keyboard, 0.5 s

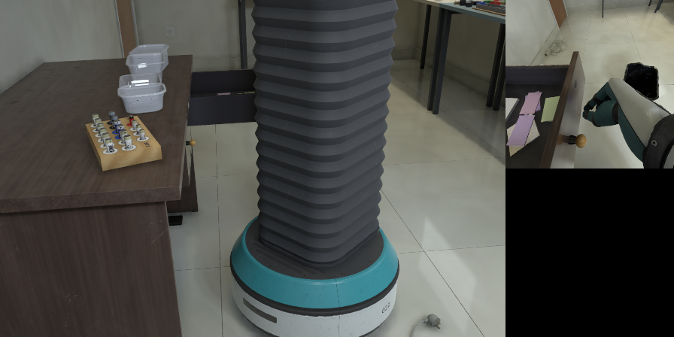R 79 484 1864, -64 77 -6, 11 17 98, 0, tips 14 39 125, 18 50 125, 6 44 74, -10 41 66, -21 39 59. Base. Camera 1141, -1 42 91, 100 3 0

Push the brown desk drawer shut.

> a5 s1
